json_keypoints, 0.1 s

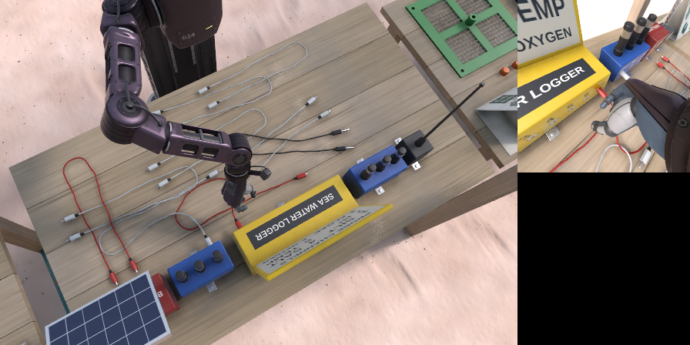R 579 -92 94, 21 41 -89, 39 -87 -31, 15, tips 12 20 104, 13 59 105, 5 37 62, -8 34 55, -19 33 49. Base. Camera 815 -268 1231, -25 20 -95, 49 87 6
{"arm": {"points": [554.2, -141.4, 200.1, 572.5, -77.1, 98.9, 586.1, -107.6, 88.1], "thumb": [12.3, 20.3, 104.5], "index": [13.0, 59.4, 105.2], "middle": [4.9, 36.6, 61.7], "ring": [-8.5, 33.6, 54.8], "little": [-18.6, 33.4, 48.6]}, "base": [0.0, 0.0, 0.000]}

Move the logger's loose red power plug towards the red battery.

{"arm": {"points": [560.0, -93.0, 199.1, 561.8, -34.1, 93.1, 586.3, -58.1, 85.9], "thumb": [11.9, 20.3, 104.2], "index": [12.9, 58.9, 105.2], "middle": [4.7, 36.9, 62.0], "ring": [-8.5, 33.7, 54.6], "little": [-18.4, 33.4, 48.8]}, "base": [0.2, 0.0, 0.000]}
